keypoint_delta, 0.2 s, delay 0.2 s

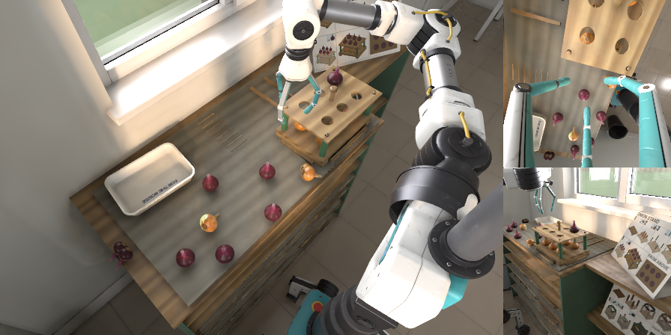R 106 734 695, 0 100 1, 49 1 -87, 77, tips 0 -45 199, 39 23 199, -39 22 199. Base. Camera 969, -1 83 56, 100 1 0

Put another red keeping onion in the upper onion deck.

R442562429482501490519499505t500500500i500500500m500500500 B500500500
